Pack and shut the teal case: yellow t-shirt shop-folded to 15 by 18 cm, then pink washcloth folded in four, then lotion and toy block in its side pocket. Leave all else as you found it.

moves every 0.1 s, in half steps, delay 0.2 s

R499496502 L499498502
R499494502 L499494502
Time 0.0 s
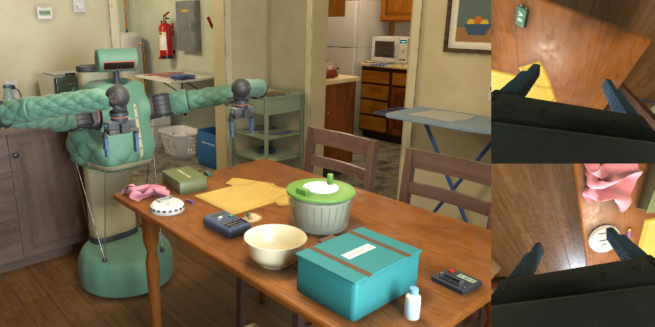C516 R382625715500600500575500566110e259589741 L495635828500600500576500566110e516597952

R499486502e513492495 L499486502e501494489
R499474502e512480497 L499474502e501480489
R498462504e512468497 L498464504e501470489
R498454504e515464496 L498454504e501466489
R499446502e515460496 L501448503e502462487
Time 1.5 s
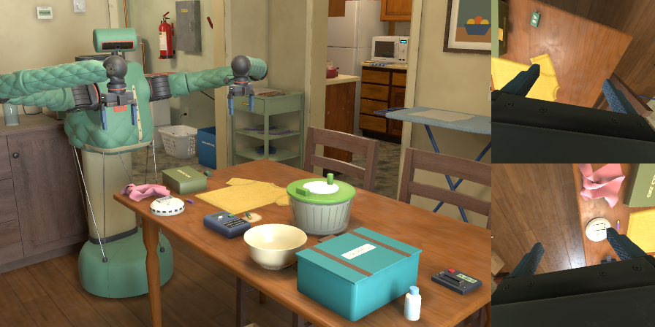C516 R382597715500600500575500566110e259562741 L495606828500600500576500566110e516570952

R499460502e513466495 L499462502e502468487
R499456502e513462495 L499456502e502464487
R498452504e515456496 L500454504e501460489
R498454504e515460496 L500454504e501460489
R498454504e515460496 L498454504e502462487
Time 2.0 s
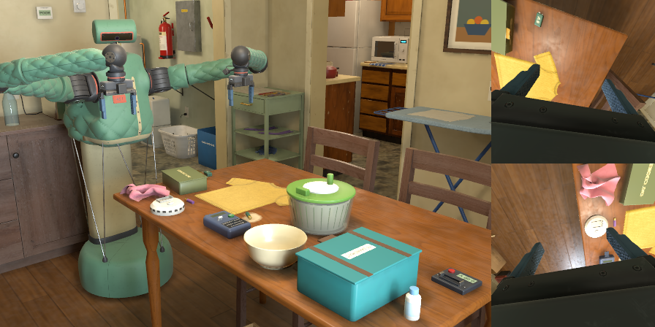C516 R382587715500600500575500566110e259551741 L495596828500600500576500566110e516559952

R499456502e515460496 L499456502e502462487
R499458502e515460496 L499458502e502462487
R499466502e515464496 L499468502e502466487
R499478502e515476496 L499478502e502478487
R500488504
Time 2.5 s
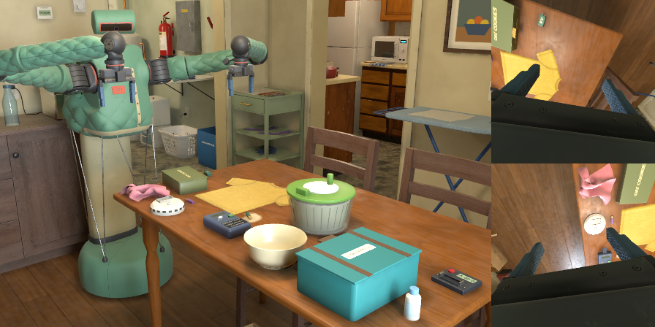C516 R382577715500600500575500566110e259543741 L495586828500600500576500566110e516550952

hold
hold
R499494502
hold
E497502
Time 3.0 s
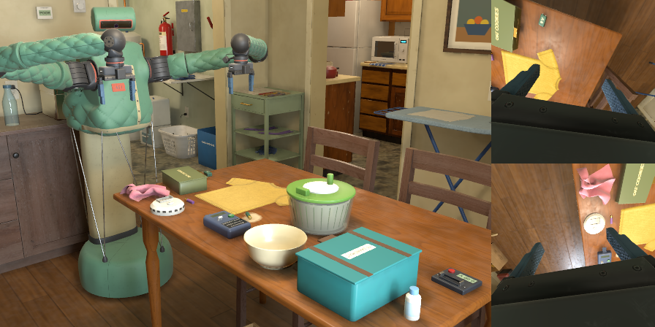C516 R382576715500600500575500566110e259539741 L495585828500600500576500566110e516547952

E480511
E450527
E415545
E388559
E376566
E381563
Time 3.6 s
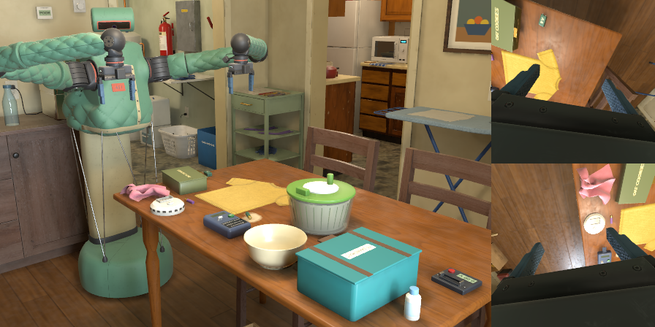C516 R382576715500600500575500566110e259539741 L495585828500600500576500566110e516547952

E402552
E437533
hold
hold
hold
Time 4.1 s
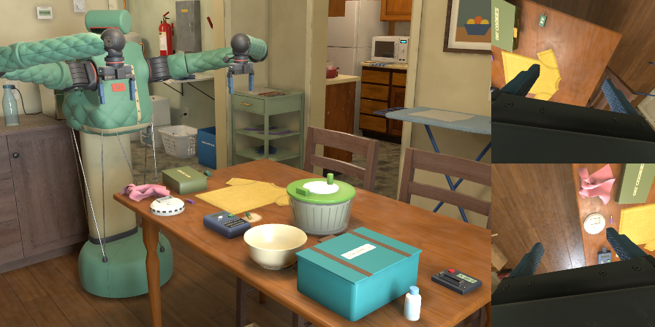C516 R382576715500600500575500566110e259539741 L495585828500600500576500566110e516547952

hold
hold
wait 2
B500498501
B501495502
B501491504
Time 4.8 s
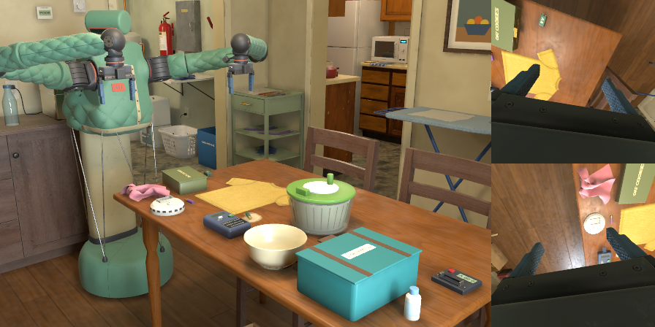C516 R382576715500600500575500566110e259539741 L495585828500600500576500566110e516547952

B502487506
B503482508
B503478509
B503474511
B504470513
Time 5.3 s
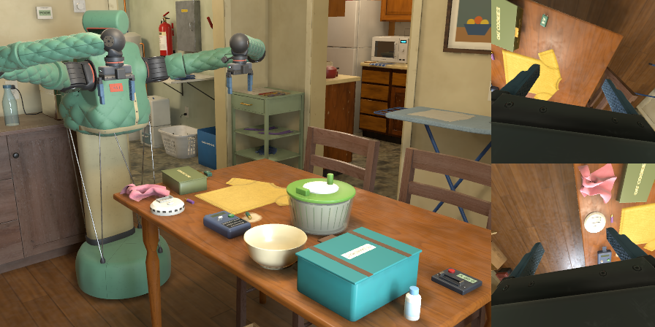C516 R382575712500600500574500567110e258539734 L493585827500600500574500567110e510547950

B505466515
B506463516
B507460518
L498498501 B507456519
B507453520
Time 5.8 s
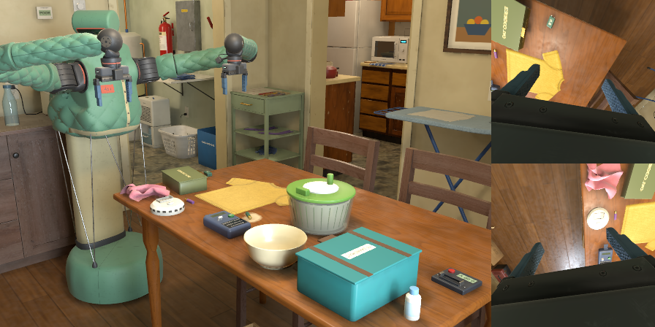C516 R382575702500600500571500571110e257539716 L487584822500600500571500571110e496547946

B508450522
B508447524
B508445524
B509442524
B510441525
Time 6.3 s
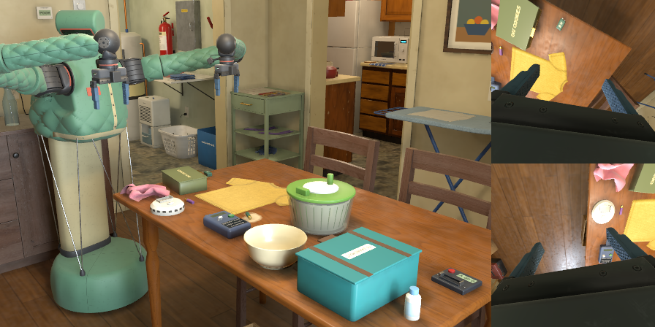C516 R383575686500600500565500576110e257539691 L478585815500600500565500576110e477547939

B510438527
B510437528
B510436528
B510435528
B511434529
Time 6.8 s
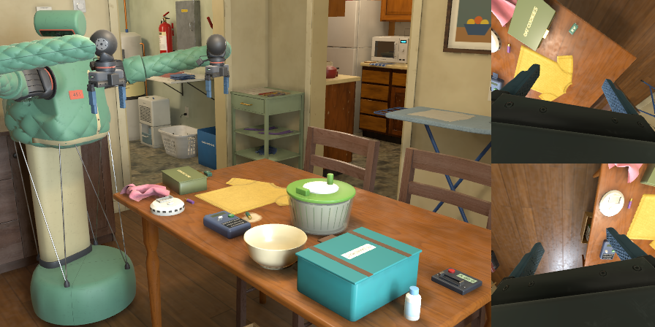C516 R385576667500600500557500582110e260539659 L467585805500600500557500582110e454547929

B511434529
B511433530
B511433530
B511432530
B511433529
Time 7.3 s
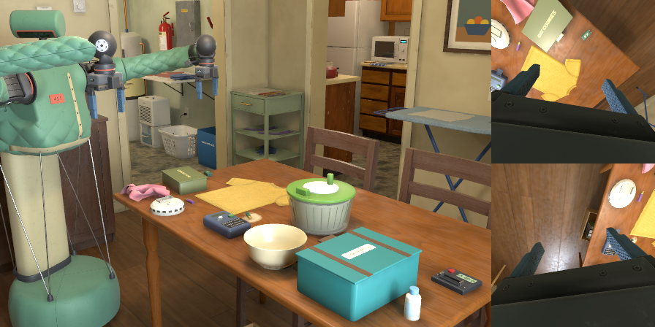C516 R390576648500600500548500588110e267539626 L457585793500600500548500588110e431547915

B511434528
B511434529
B510436528
B510438527
B509440526
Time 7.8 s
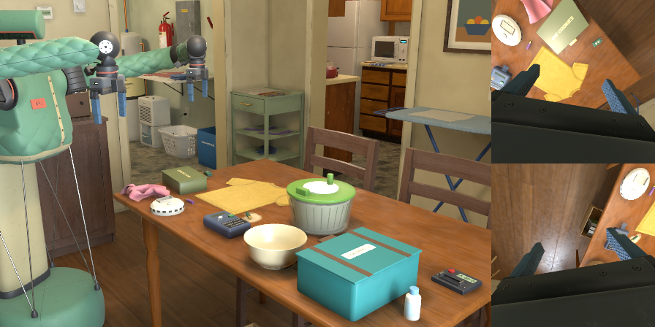C516 R397576628500600500538500592110e277539594 L448585780500600500538500592110e409547898

B509441526
B509442526
B509446524
B508448522
B508451521
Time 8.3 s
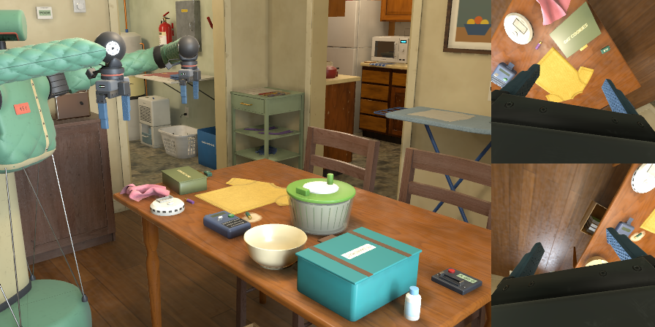C516 R405576612500600500529500596110e288539567 L442584768500600500529500596110e392547882

B507453520
B506457519
B506461517
B506465515
B505468514
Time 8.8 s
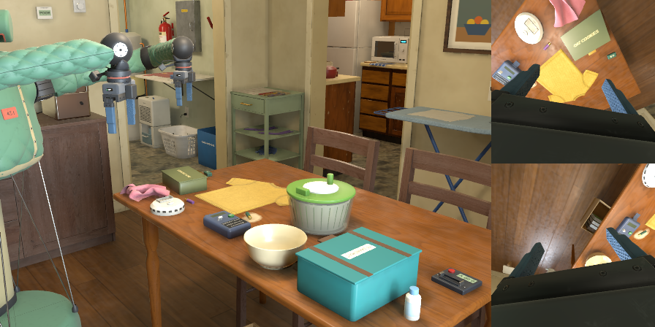C516 R413576599500600500522500598110e299539546 L437585757500600500522500598110e380547869

B504471513
B504475511
B503479509
B502484507
B502488506
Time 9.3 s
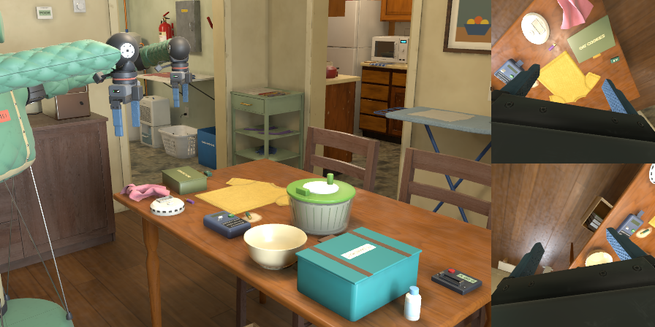C516 R418576592500600500517500598110e306539534 L435584751500600500518500598110e373547860

B501491504
hold
B501498501
B503496503
B505492505
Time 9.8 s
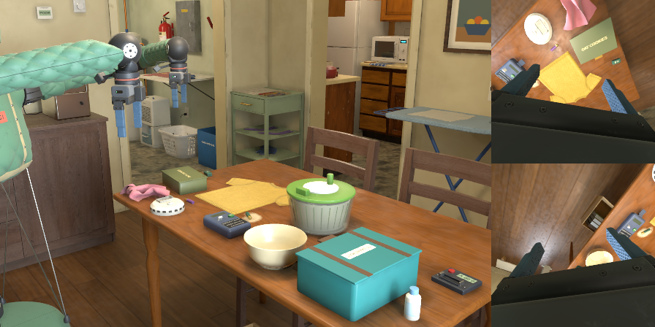C516 R419576589500600500516500599110e308539531 L434585749500600500516500599110e371547857

B507489507
B509485509
B511482512
B514478514
B516474516
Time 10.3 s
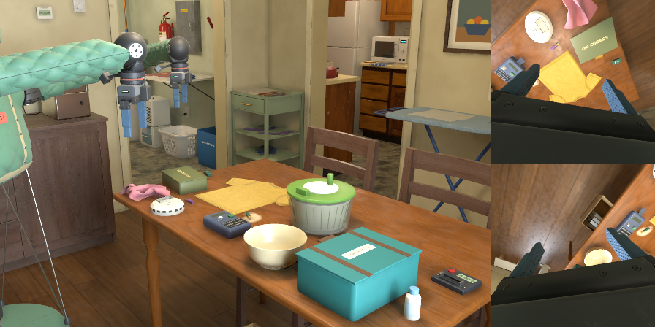C516 R425576588500600500514500599110e316539526 L436585748500600500514500599110e370547854

B518470519
B520468521
B522465522
B524461524
B526458526
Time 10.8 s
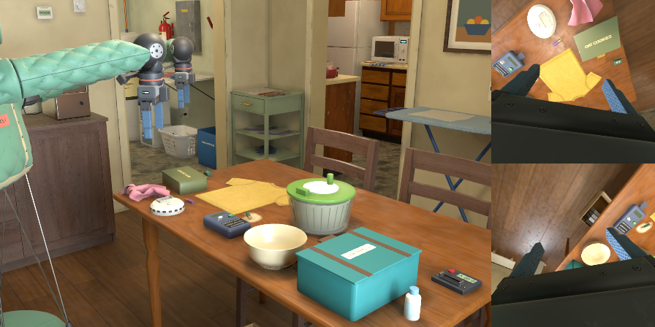C516 R440575584500600500507500600110e337539515 L440585744500600500507500600110e367547845

B527456527
B529453529
B530452530
B532449532
B533449532
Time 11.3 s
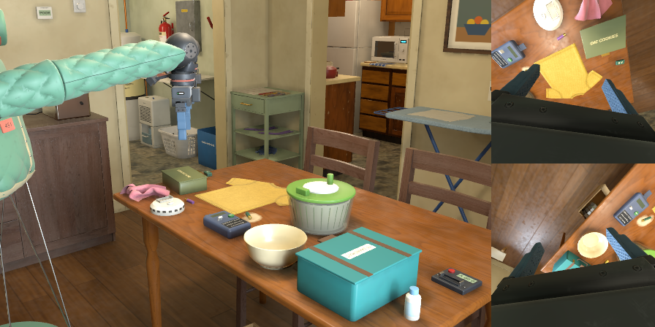C516 R462575580500600500497500600110e368539500 L447585739500600500497500600110e364547832

B534447534
B535444536
B536443536
B537443536
B537443536
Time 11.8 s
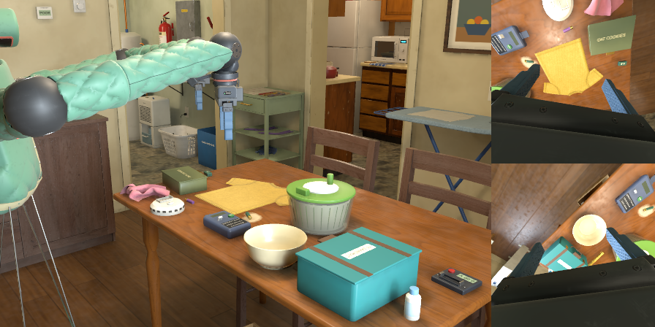C516 R491575578500600500485500599110e408539487 L456585734500600500485500599110e362547816

B537442537
B538440538
B537442537
B537442536
B537441537
